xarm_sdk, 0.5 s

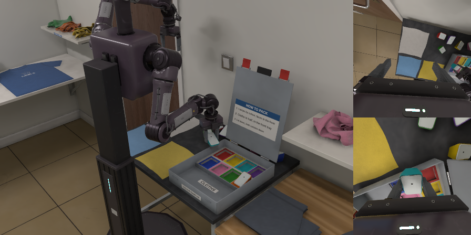R 303 -271 121, 0 0 -100, 90 -43 0, 49. L 491 160 478, 0 0 -100, 0 -100 0, 110. Base. Camera -971 -1297 1137, 62 62 -48, 68 -73 -6
right.set_servo_cartesian([303.2, -271.0, 120.7, 179.9, -0.2, 64.4])
right.set_gripper_position(380)
left.set_servo_cartesian([490.8, 160.0, 477.9, -180.0, 0.1, 0.0])
left.set_gripper_position(850)
base.move(0.0, 0.0, 0.0)

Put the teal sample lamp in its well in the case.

right.set_servo_cartesian([298.7, -325.6, 119.7, 179.9, -0.2, 43.3])
right.set_gripper_position(359)
left.set_servo_cartesian([490.7, 160.3, 477.8, -180.0, 0.0, 0.0])
base.move(-0.1, -0.1, 0.0)
